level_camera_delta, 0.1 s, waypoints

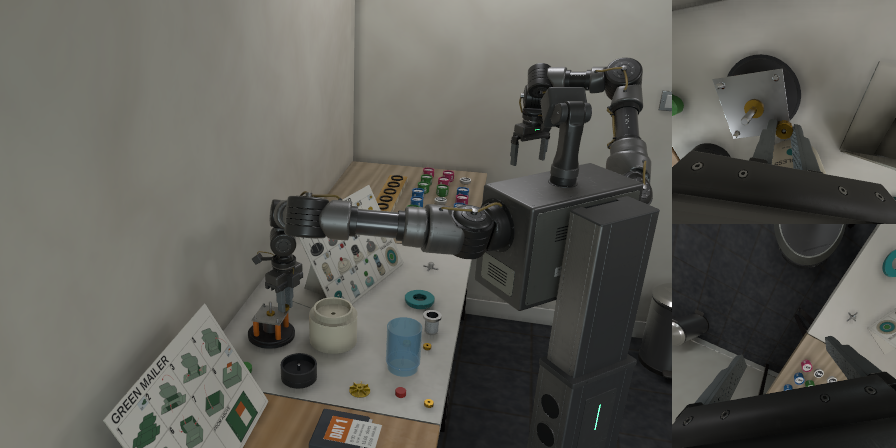R 632 711 2066, 0 100 0, -89 0 -45, 110. L -145 1001 1627, 0 100 0, 60 0 80, 21. Base. Camera 1092, 0 42 91, 100 0 0

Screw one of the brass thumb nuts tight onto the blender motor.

R500500500 L499501500500588500479 B500500499
